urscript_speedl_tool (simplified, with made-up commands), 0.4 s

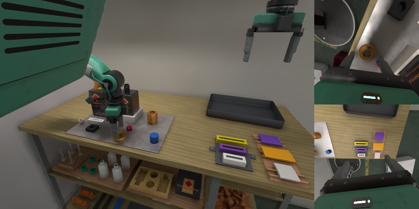R 339 82 509, 0 100 0, 99 0 -12, 110. L -164 376 558, -1 100 -1, 2 1 100, 74. Base. Camera 1223, 0 42 91, 100 1 0

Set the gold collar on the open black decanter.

right: speedl(in_tool([0.000, 0.000, 0.000, 0.00, 0.00, 0.00]), a=5)
right: rq_move(0)
left: speedl(in_tool([0.001, 0.004, 0.053, 0.00, 0.00, 0.00]), a=5)
left: rq_move(83)
set_base([0.000, 0.000, 0.000])
